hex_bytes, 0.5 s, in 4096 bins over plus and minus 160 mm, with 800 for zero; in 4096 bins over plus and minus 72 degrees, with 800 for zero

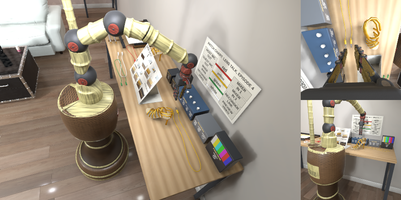R 251 795 745, -1 100 1, -98 -1 -22, 26. Base. Camera 1854, 6 75 66, 100 -8 0

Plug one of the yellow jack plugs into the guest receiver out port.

8037F9A41800800800CD7800800800
